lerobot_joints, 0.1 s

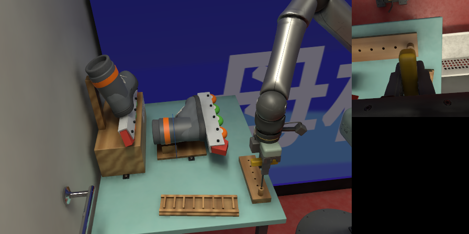R joints 28 46 60 114 -51 53 -119, 485 139 142, 0 0 -100, 2 100 0, 17. Torso joints 582. Base. Camera 750 792 833, -2 -81 -58, -99 8 -7
{"j1.pos": 28.3, "j2.pos": 46.0, "j3.pos": 60.4, "j4.pos": 113.5, "j5.pos": -51.5, "j6.pos": 53.0, "j7.pos": -118.9, "grip.pos": 15, "t1.pos": 582.3, "forward.pos": 0.0, "left.pos": 0.0, "turn_left.pos": 0.0}

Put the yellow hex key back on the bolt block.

{"j1.pos": 27.9, "j2.pos": 46.4, "j3.pos": 59.8, "j4.pos": 113.6, "j5.pos": -52.1, "j6.pos": 52.4, "j7.pos": -118.6, "grip.pos": 0, "t1.pos": 582.3, "forward.pos": 0.1, "left.pos": 0.0, "turn_left.pos": 0.0}
